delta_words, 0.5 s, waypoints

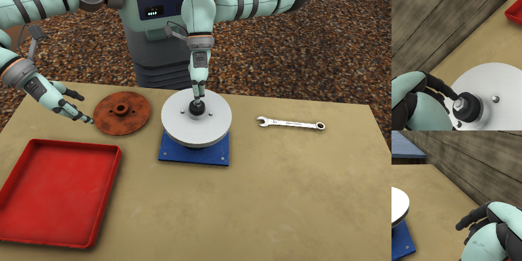R -244 402 327, 46 85 27, 51 0 -86, 43, tips 12 1 104, 13 78 105, 5 37 62. L 13 444 419, 0 100 0, -11 0 99, 37, tips 13 -7 105, 13 -77 105, 5 -36 62. Base. Camera 638, 2 83 56, 100 -3 0

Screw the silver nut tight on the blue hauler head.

R right 0 open 1t500500500i500500500m500500500 L right 3 up 9 near 24 close 8t500493500i500507501m500500500 B500500500
